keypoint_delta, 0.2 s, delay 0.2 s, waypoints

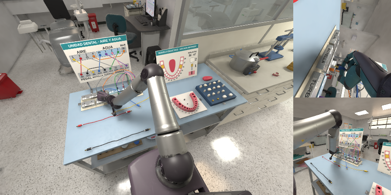R -332 697 610, -15 46 88, -99 -9 -12, 1, tips 18 36 106, 19 58 108, 6 45 62, -10 43 55, -22 42 51. Base. Camera 1606, 0 77 64, 100 0 0

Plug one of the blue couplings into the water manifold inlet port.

R518520593493492504502493504t502517490i503483489m500500500r500499501l501498501 B500499500
